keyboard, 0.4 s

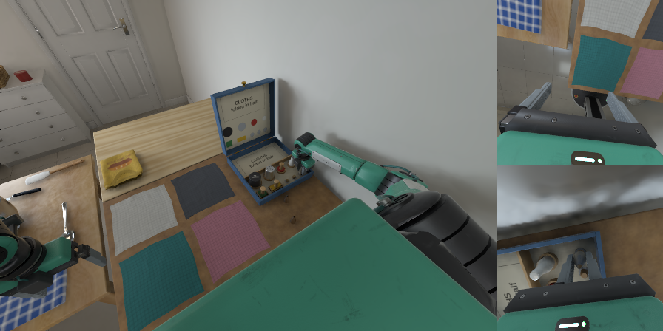R 271 754 629, 15 98 9, 52 1 -86, 24. L -407 501 100, 0 100 1, 85 0 53, 110. Base. Head -31 49. Camera 1577, 0 75 66, 100 0 0

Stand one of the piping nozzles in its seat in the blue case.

R> f10 x2
